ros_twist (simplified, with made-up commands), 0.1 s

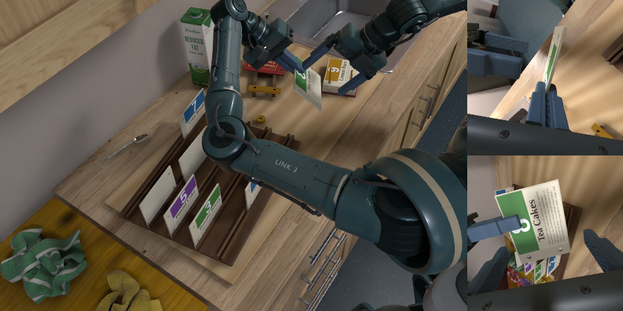R 448 94 221, 34 58 -74, -39 -63 -67, 101. L 507 130 217, -35 -60 -72, 38 62 -69, 2. Base. Camera -187 559 878, 61 -22 -76, -43 -90 -8

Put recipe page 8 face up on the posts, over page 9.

right_twist: {linear: {x: 0.002, y: 0.050, z: -0.018}, angular: {x: 0.08, y: -0.07, z: 0.03}}
right_gripper: {position: 0.101}
left_twist: {linear: {x: 0.000, y: 0.000, z: 0.000}, angular: {x: -0.04, y: 0.02, z: 0.00}}
left_gripper: {position: 0.000}
cmd_vel: {linear: {x: 0.000, y: 0.000}, angular: {z: 0.00}}
